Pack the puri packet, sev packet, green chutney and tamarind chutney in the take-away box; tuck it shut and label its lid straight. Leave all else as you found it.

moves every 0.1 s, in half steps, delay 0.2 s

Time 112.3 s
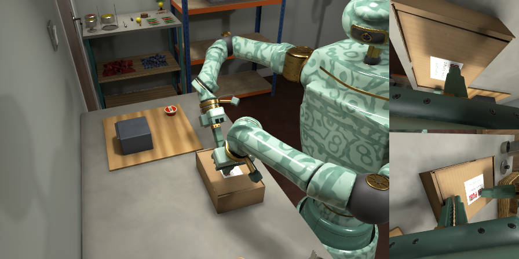C536 R515661445520576439524435428005e528610547 L518662420484591539405497469000e578612347

L485504557
L486504554
L491504533
hold
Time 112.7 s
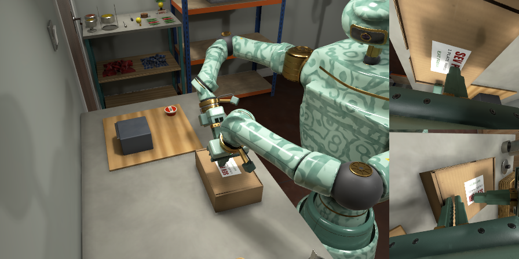C536 R515661446520577439524436427006e529610547 L515662430484591539405497469000e574611354

L498502505
hold
hold
R501486497 L499482498
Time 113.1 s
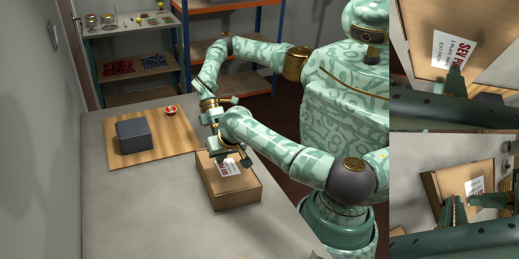C536 R515661446520577439524436427006e529610547 L515662433484591539405497469000e572611358

R500462504500500500540 L502460493502500499540
R494438524500500500540 L509436473500500500540
R489426545500500500540 L518422455500500500540
R483424557500500500526 L521422441500500500534
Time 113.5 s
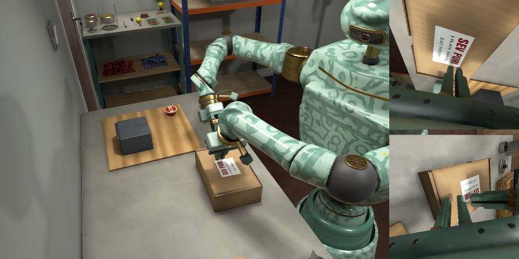C536 R515656446520577439524436427029e529609547 L515657431484591539405497469021e572609357

R482432560 L520432439
R486448548 L516448451
R489464534 L511464466
R494482517 L506484483
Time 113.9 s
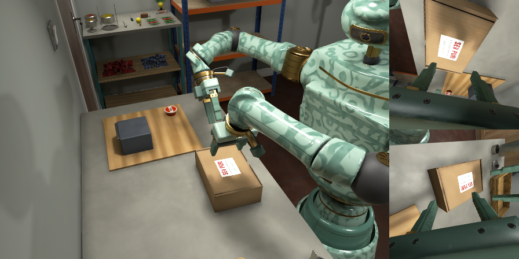C536 R511640458520577439523436427070e536608554 L519641419484591539405497469070e578600348

hold
hold
hold
hold
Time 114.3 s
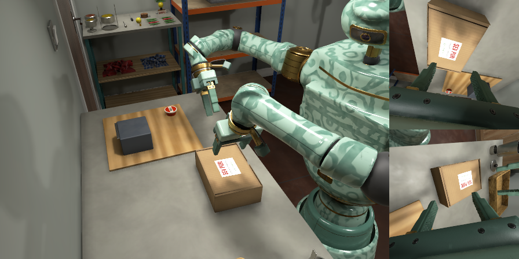C536 R510637462520577439523436427070e538608555 L520638416484591539405497469070e580597345

hold
R502500499
hold
hold
R503500501
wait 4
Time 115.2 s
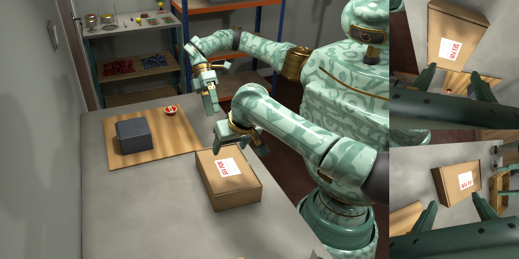C536 R510637462520577439523436427070e538608555 L520638416484591539405497469070e580597345

hold
hold
hold
hold
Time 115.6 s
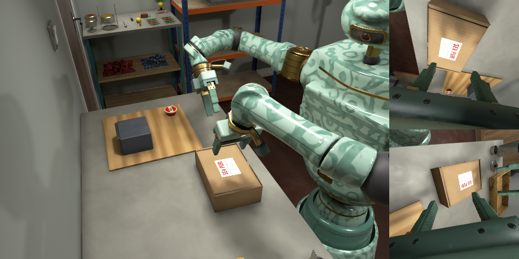C536 R510637462520577439523436427070e538608555 L520638416484591539405497469070e580597345

hold
hold
hold
hold
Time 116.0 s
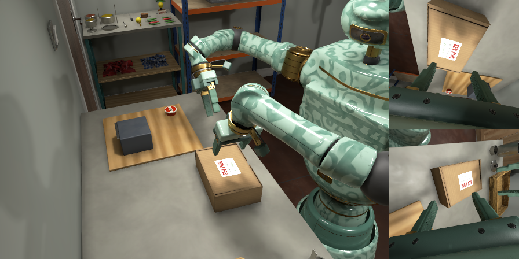C536 R510637462520577439523436427070e538608555 L520638416484591539405497469070e580597345

done
